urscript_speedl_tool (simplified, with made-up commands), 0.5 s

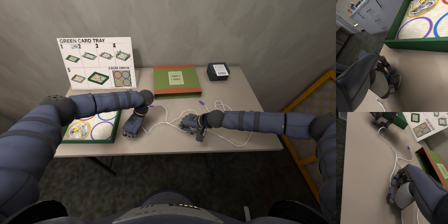R 101 664 351, 0 100 0, -82 0 57, 0, tips 19 37 105, 19 56 107, 6 44 72, -9 41 64, -22 40 58. L -181 655 340, 0 100 0, 67 0 74, 6, tips 17 -32 106, 18 -62 108, 6 -44 74, -10 -40 66, -21 -39 59. Base. Head 0 54. Camera 1460, 0 81 58, 100 0 0

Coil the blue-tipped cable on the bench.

right: speedl(in_tool([0.000, 0.000, 0.000, 0.00, 0.00, 0.00]), a=5)
right: rq_move(255)
right: set_thumb([0.000, 0.000, 0.000])
right: set_index([0.000, 0.000, 0.000])
right: set_middle([0.000, 0.000, 0.000])
right: set_ring([0.000, 0.000, 0.000])
right: set_little([0.000, 0.000, 0.000])
left: speedl(in_tool([0.001, -0.001, 0.018, 0.00, 0.00, 0.00]), a=5)
left: rq_move(240)
left: set_thumb([0.000, 0.000, 0.000])
left: set_index([0.000, 0.000, 0.000])
left: set_middle([0.000, 0.000, 0.000])
left: set_ring([0.000, 0.000, 0.000])
left: set_little([0.000, 0.000, 0.000])
set_base([0.000, 0.000, 0.000])
set_head([0.00, 0.00])
